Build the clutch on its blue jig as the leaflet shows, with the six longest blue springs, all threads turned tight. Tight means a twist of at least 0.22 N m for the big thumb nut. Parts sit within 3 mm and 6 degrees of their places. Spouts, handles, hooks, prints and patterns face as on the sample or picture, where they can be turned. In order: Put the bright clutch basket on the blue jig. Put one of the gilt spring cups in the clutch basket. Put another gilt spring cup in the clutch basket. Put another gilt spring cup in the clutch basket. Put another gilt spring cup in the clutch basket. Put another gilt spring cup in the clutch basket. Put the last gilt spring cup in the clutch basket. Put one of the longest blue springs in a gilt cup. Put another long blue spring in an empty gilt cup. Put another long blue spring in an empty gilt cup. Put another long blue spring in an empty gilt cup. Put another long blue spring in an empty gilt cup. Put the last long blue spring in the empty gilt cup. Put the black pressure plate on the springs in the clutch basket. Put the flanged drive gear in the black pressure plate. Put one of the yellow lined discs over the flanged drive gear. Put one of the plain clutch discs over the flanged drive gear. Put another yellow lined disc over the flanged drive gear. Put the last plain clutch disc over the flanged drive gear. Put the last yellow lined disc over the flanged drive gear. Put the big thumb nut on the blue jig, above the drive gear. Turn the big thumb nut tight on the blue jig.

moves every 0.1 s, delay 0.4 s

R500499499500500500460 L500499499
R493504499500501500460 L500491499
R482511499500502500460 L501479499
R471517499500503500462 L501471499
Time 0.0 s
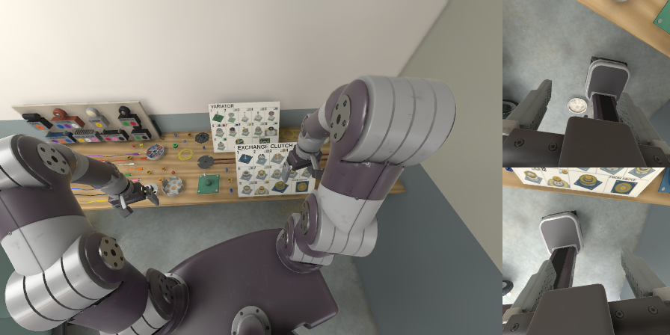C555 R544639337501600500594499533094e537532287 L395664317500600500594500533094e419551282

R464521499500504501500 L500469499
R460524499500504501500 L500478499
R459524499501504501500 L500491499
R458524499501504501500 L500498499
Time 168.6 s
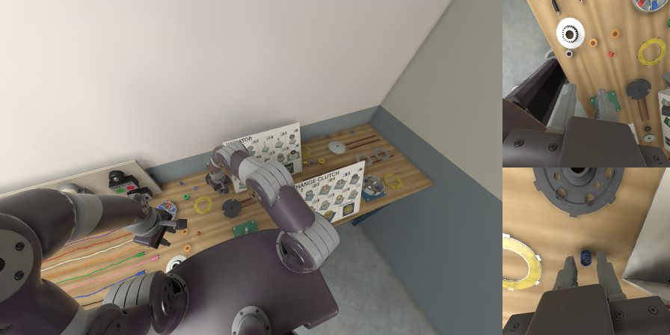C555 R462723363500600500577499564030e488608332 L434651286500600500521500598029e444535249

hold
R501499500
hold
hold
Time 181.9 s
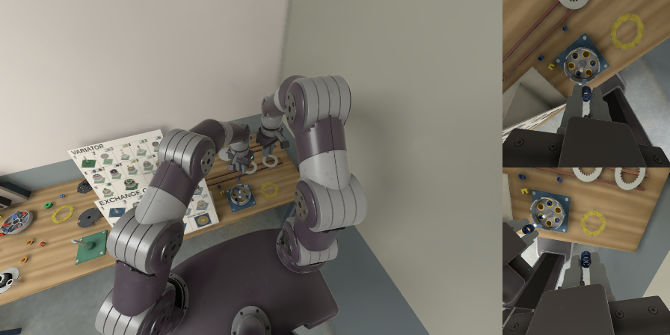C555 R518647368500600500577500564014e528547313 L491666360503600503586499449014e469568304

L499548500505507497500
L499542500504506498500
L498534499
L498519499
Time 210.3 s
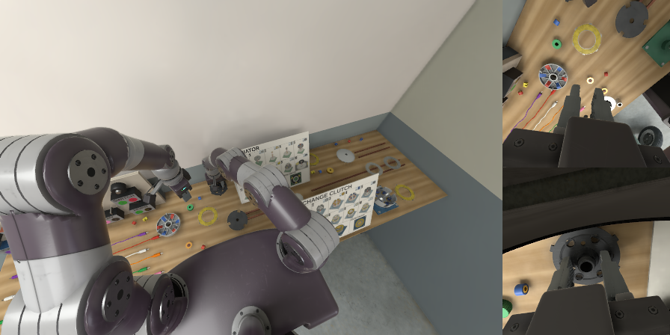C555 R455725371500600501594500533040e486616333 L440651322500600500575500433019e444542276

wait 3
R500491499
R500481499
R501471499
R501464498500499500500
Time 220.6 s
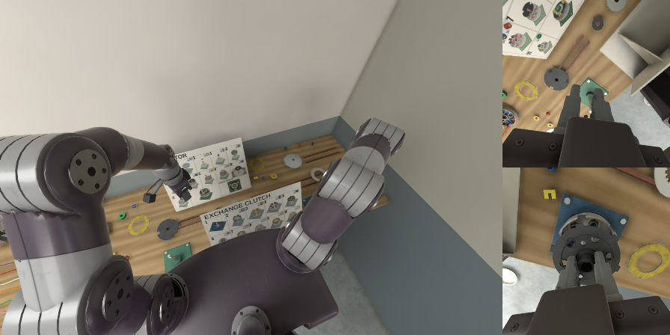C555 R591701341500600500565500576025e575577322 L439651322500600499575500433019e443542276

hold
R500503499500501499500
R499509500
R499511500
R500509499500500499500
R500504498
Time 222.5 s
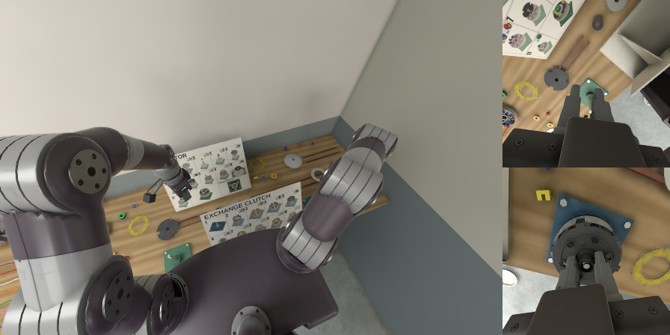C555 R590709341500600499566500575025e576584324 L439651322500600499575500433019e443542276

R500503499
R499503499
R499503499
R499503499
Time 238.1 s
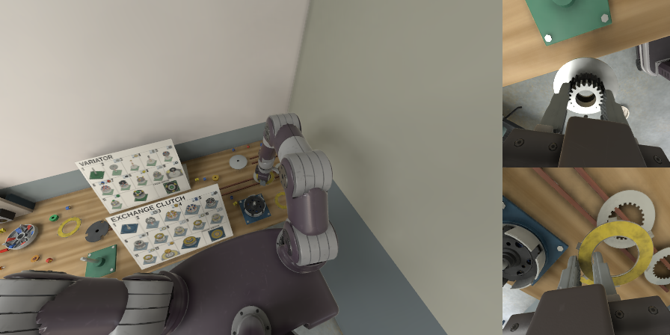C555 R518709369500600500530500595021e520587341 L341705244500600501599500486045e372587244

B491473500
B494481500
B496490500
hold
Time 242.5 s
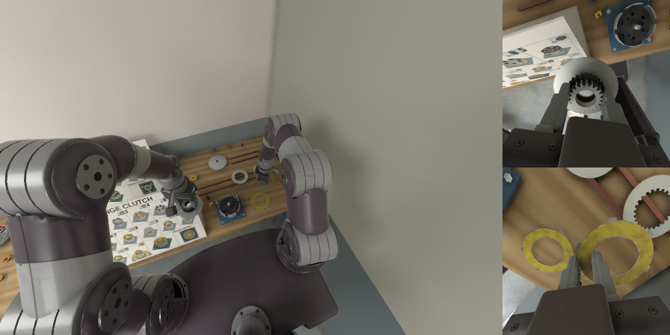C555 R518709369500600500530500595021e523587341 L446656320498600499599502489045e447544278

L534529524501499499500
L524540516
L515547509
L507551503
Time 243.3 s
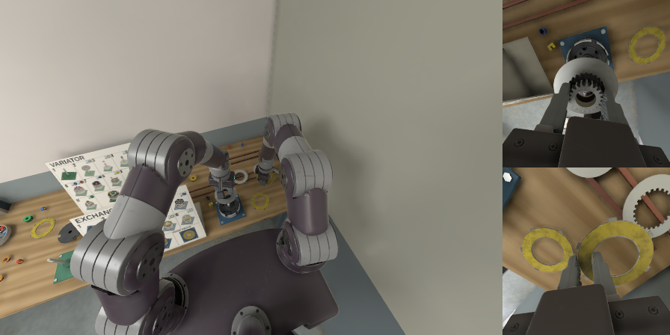C555 R518709369500600500530500595021e523587340 L473678339499600499599501490045e461563298

L499505498
L499499498
hold
hold
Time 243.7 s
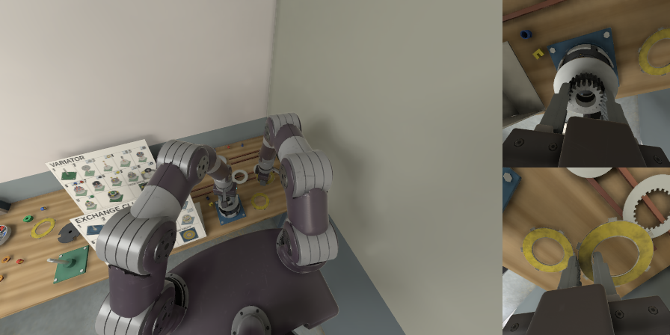C555 R518709369500600500530500595021e523587340 L473697339500600500599500490045e464579306

hold
L499499499
L498499499
hold
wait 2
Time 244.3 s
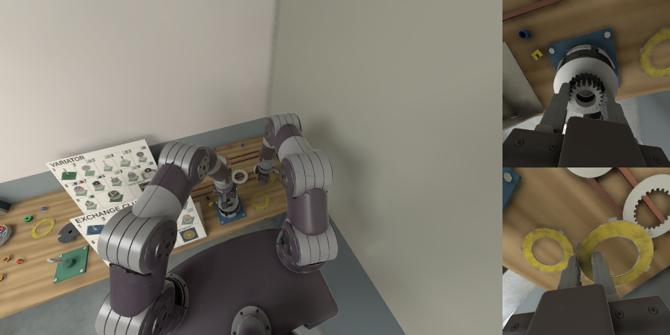C555 R518709369500600500530500595021e523587340 L473698339500600500599500490045e464579307

L500507499500499500500
L500515499500498500500
L499516499
L499512499
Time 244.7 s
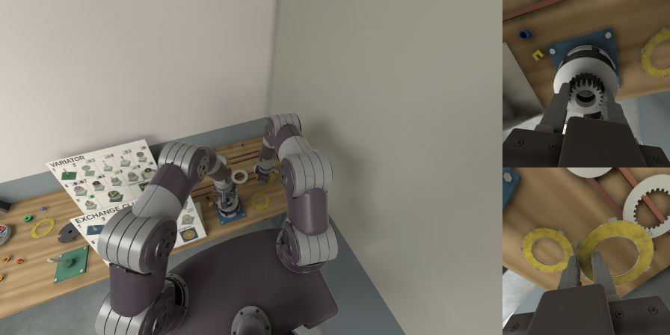C555 R518709369500600500530500595021e523587340 L472698339500600500599500490045e464579307

L500506498
L500501498
hold
hold
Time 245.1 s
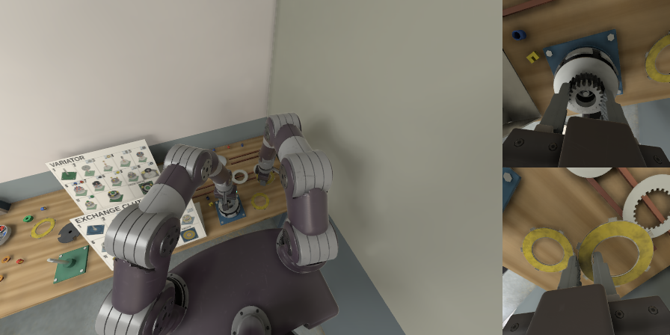C555 R518709369500600500530500595021e523587340 L472705339500600499600500492045e464585309

hold
L499500499
L499502499
L499503498501500499500
L499503498
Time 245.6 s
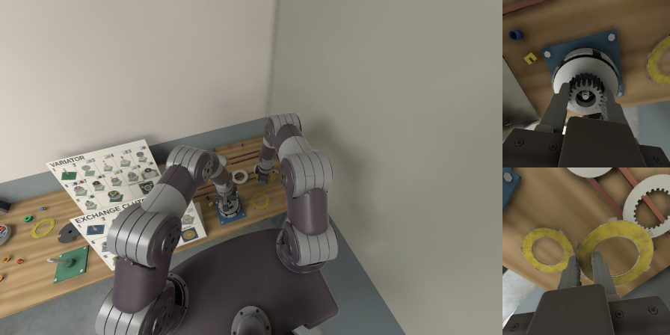C555 R518709369500600500530500595021e523587340 L473706339500600500600500492045e465586309

L499503498
L500503499
L500504499
L500503499
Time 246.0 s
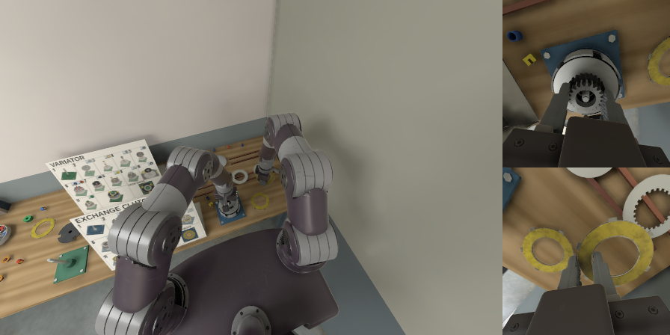C555 R518709369500600500530500595021e523587340 L472707339500600500600500491045e464587309

L499503499
L499503498
hold
hold
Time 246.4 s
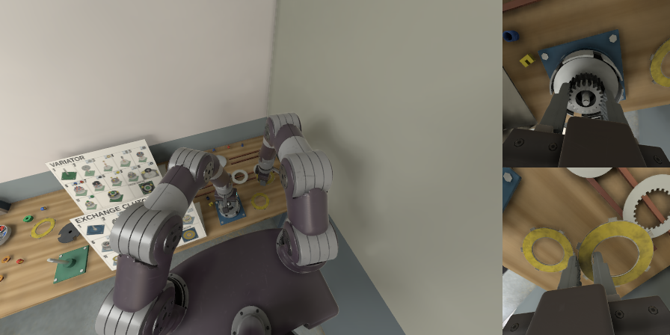C555 R518709369500600500530500595021e523587340 L472709339500600500600500492045e465589310

L500499499
hold
L500500499500501500510
L500500499500501500509
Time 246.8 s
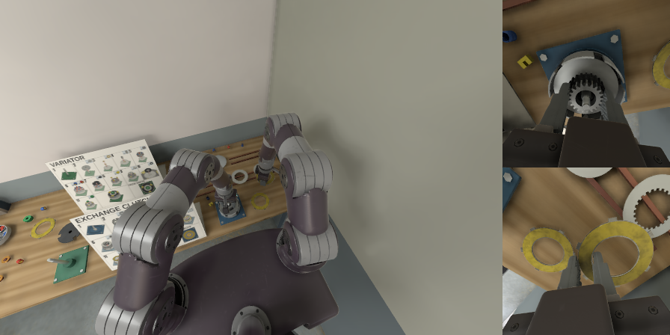C555 R518709369500600500530500595021e523587340 L472711339500600500600500492045e465590310

L499500499500500500500
L499499498
R498498497 L499497498
R489496490500503500500 L500491499
R478494483500505500500 L499483498
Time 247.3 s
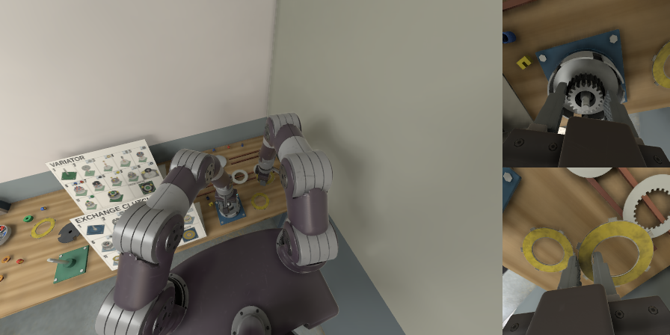C555 R518709369500600500530500595021e523587340 L473711339500600500600500491054e465590310

R469492476500506500500 L497475494
R464490472500508500500 L493471489
R462490470500509500500 L485473478
R462490470500509501500 L478478466
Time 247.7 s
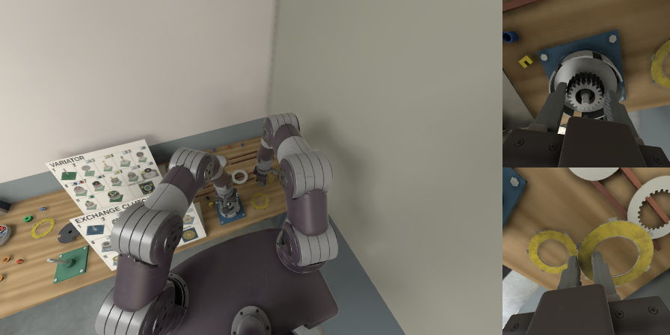C555 R514709366500600500533500594021e521586339 L472709339500600500600500491054e464589310

R461490471500509501500 L474483460
R462490471499508500500 L473487458
R462491470499508500500 L471488459
R461491470500509500500 L468487462
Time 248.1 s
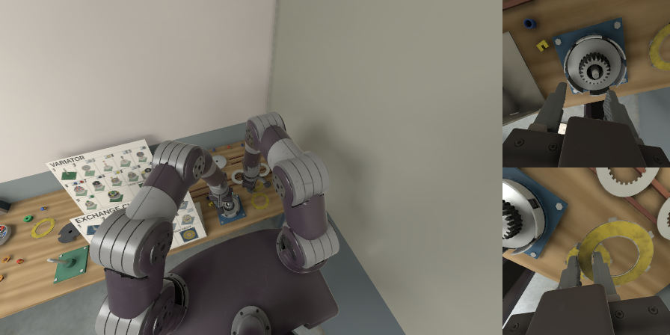C555 R497704353500600501546499589021e507580331 L467696330501600501600500491054e460574303

R462493470500509500500 L465486466
R463497471499508501500 L461484470
R470505477499507501500 L458483477
R479511484500506500500 L457483483
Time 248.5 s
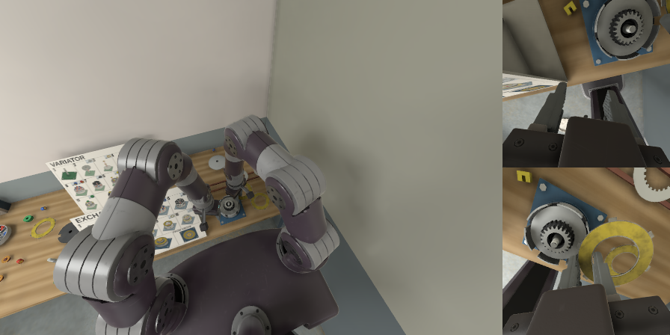C555 R480701341501600501557499582021e495576322 L454690314501600501600499491054e452565296

R489508492 L462485489
L469487494
L482491496
hold
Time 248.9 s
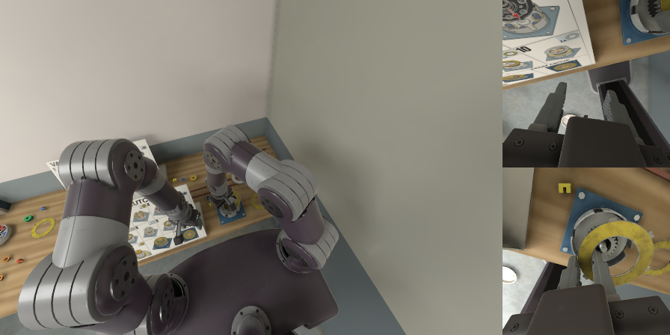C555 R468703332501600501566499575021e486579315 L436683304501600501600499491054e439557289

hold
hold
hold
hold
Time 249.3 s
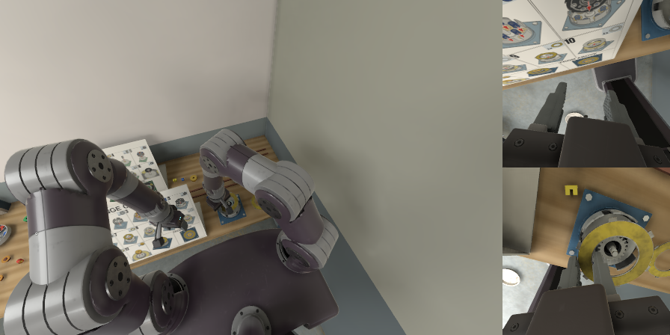C555 R467703331501600501566499575021e486580315 L427679302501600501600499491054e433555285

R500500500 L501499500
hold
hold
hold
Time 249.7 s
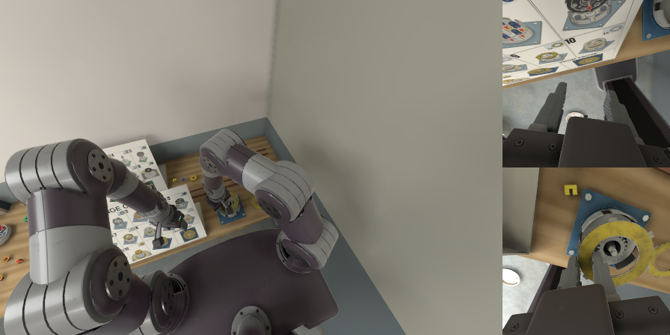C555 R467703331501600501566499575021e486580315 L427680302500600500600500491054e433555285

R502505500500500501500
R503511501
R503513500
R501511500
R501506499
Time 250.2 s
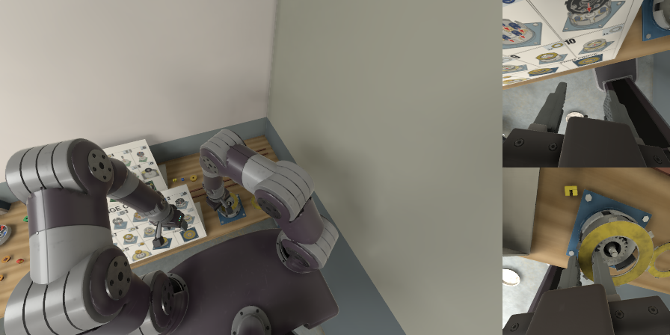C555 R466704331501600501566499575021e485580315 L427679302500600500600500491054e433555285

hold
hold
hold
R501500499500499500500
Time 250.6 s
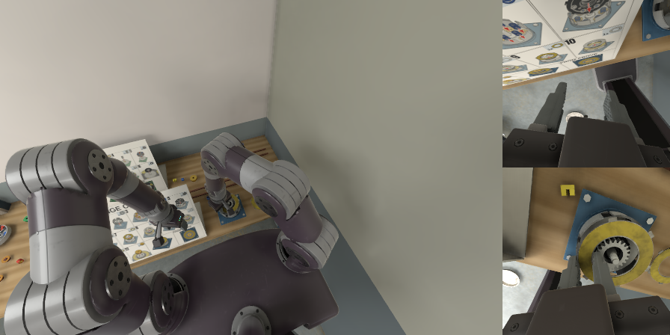C555 R467709331500600500566500575021e485584316 L427679302500600500600500491054e433555285

R501500499500499500510
R501500499500500500509
hold
hold
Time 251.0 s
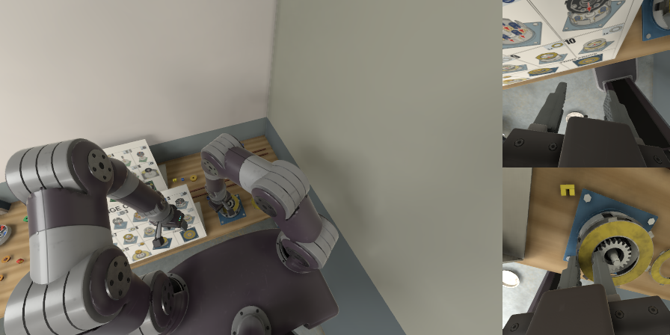C555 R467709331500600500566500575021e484585317 L427679302500600500600500491054e433555285

hold
hold
R501491500
R501483501
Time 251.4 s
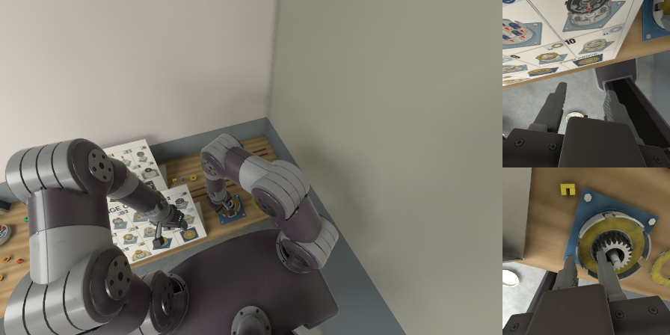C555 R467710331500600500566500576030e484585317 L427679302500600500600500491054e433555285

R504480509500497500500
R507482520500494500503
R511490532500492500500
R514498543500490500500
R516504548500489500500
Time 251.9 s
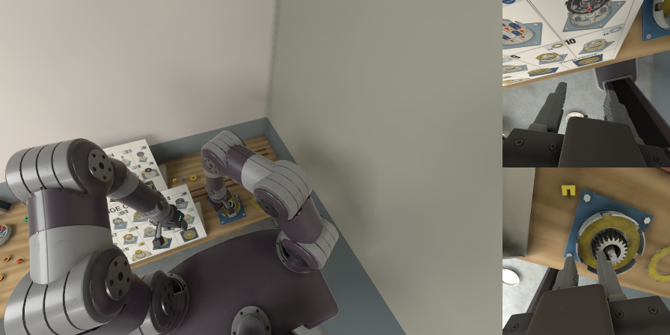C555 R468704333500600501564500577030e487580317 L427679302500600500600500491054e433555285

R516507547500489500500
R515508547500489500500
R515508547501489500500
R515508547501489500500
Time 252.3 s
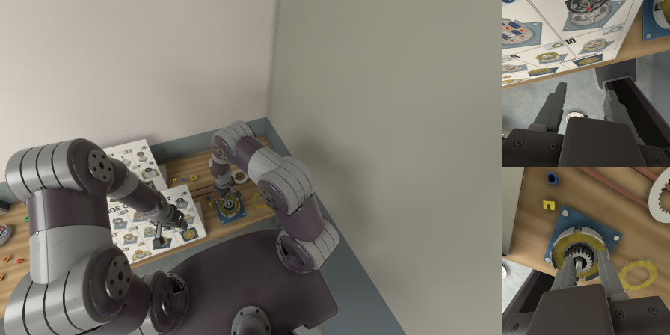C555 R473702351500600500552500585033e493582326 L427679302500600500600500491054e433555285

R515508547501489500500
R515508548501489500500
R514508546501489500500
R512507540502490500500
